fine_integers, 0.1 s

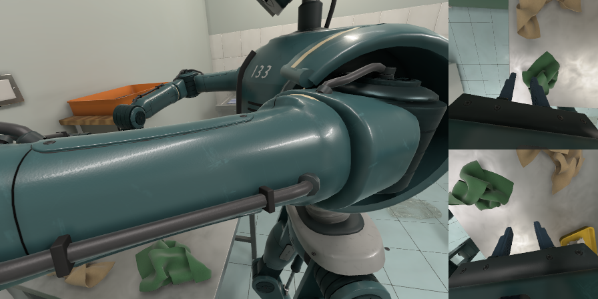R 454 -91 996, 9 1 -100, 93 -35 8, 44. L 464 100 993, 9 -1 -100, -42 -91 -3, 30. Base. Camera 170 418 1330, 6 -90 -42, -99 -2 -10
45408,-9127,99635,25430,17712,1230,4411,46379,10010,99319,-30511,6729,-1474,3031,0,0,0

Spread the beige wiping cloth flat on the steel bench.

45413,-9155,99631,25437,17716,1244,4411,46399,9990,99320,-30502,6727,-1469,3031,77,852,67
